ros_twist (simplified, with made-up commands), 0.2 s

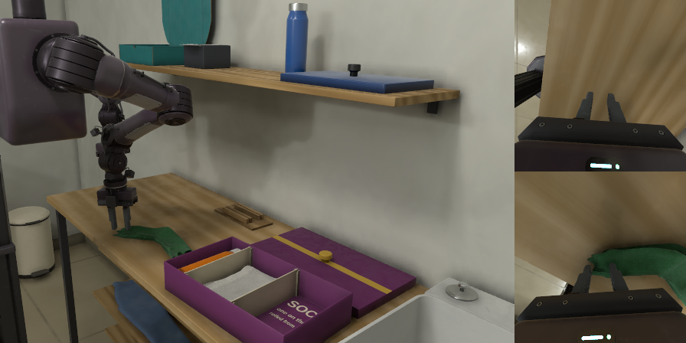R 277 91 28, 4 -4 -100, 66 -75 6, 33. L 370 333 120, 0 0 -100, 97 24 0, 26. Base. Camera -269 -1209 607, 62 73 -28, 77 -64 2

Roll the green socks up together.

right_twist: {linear: {x: 0.001, y: -0.001, z: -0.057}, angular: {x: 0.00, y: 0.00, z: 0.00}}
right_gripper: {position: 0.033}
left_twist: {linear: {x: 0.000, y: 0.000, z: 0.000}, angular: {x: 0.00, y: 0.00, z: 0.00}}
left_gripper: {position: 0.026}
cmd_vel: {linear: {x: 0.000, y: 0.000}, angular: {z: 0.00}}
